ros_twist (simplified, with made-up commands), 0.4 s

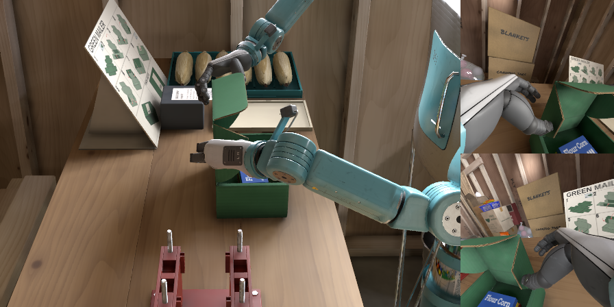R 574 -128 163, 1 85 -53, 100 2 5, 57, tips 15 11 124, 21 83 125, 4 83 125. L 570 137 162, 4 -85 -53, -100 -1 -5, 56, tips 15 -12 125, 21 -83 125, 4 -83 125. Base. Camera 565 1239 772, -1 -88 -48, -100 1 0

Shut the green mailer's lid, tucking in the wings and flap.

right_twist: {linear: {x: -0.007, y: 0.086, z: 0.000}, angular: {x: 0.00, y: 0.00, z: 0.00}}
right_gripper: {position: 0.044}
right_thumb: {thumb_x: 0.001, thumb_y: 0.021, thumb_z: 0.000}
right_index: {index_x: 0.000, index_y: -0.014, index_z: 0.000}
right_middle: {middle_x: 0.000, middle_y: -0.011, middle_z: 0.000}
left_twist: {linear: {x: -0.005, y: -0.089, z: -0.001}, angular: {x: 0.00, y: 0.00, z: 0.00}}
left_gripper: {position: 0.044}
left_thumb: {thumb_x: 0.002, thumb_y: -0.022, thumb_z: -0.003}
left_index: {index_x: 0.000, index_y: 0.013, index_z: -0.002}
left_middle: {middle_x: 0.000, middle_y: 0.006, middle_z: -0.002}
cmd_vel: {linear: {x: 0.000, y: 0.000}, angular: {z: 0.000}}
